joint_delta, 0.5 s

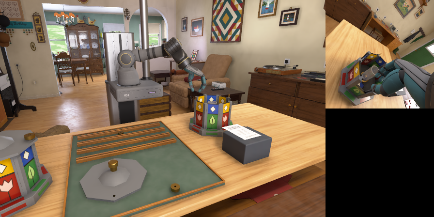R joints -70 80 -94 98 -64 -88 97, 519 209 184, 0 0 -100, 57 82 0, 18, tips 13 24 104, 18 55 105, 3 54 105. Torso joints 584. Base. Camera 1254 -265 381, -88 36 -32, 39 92 -2

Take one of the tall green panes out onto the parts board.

R505505513500507502484501t500499501i500500500m500499500 B500500500
